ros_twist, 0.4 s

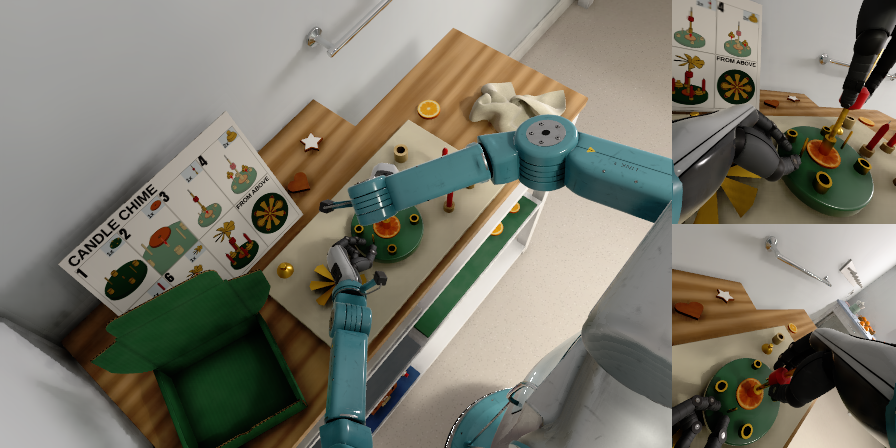R 557 -53 990, 1 0 -100, 51 -86 0, 20, tips 13 28 124, 24 63 125, 6 64 126. L 553 13 890, 10 -80 -59, -99 -11 -2, 3, tips 20 -33 123, 18 -59 123, 6 -44 73. Base. Camera 117 328 2027, 40 -24 -88, -69 -72 -12

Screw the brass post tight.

right_twist: {linear: {x: 0.002, y: -0.001, z: 0.001}, angular: {x: -0.01, y: -0.01, z: 1.17}}
right_gripper: {position: 0.025}
right_thumb: {thumb_x: -0.004, thumb_y: -0.039, thumb_z: 0.009}
right_index: {index_x: 0.002, index_y: 0.021, index_z: 0.004}
right_middle: {middle_x: 0.001, middle_y: 0.025, middle_z: 0.006}
left_twist: {linear: {x: 0.000, y: 0.000, z: 0.000}, angular: {x: 0.00, y: 0.00, z: 0.00}}
left_gripper: {position: 0.013}
left_thumb: {thumb_x: 0.000, thumb_y: 0.000, thumb_z: 0.000}
left_index: {index_x: 0.000, index_y: 0.000, index_z: 0.000}
left_middle: {middle_x: 0.000, middle_y: 0.000, middle_z: 0.000}
cmd_vel: {linear: {x: 0.000, y: 0.000}, angular: {z: 0.000}}
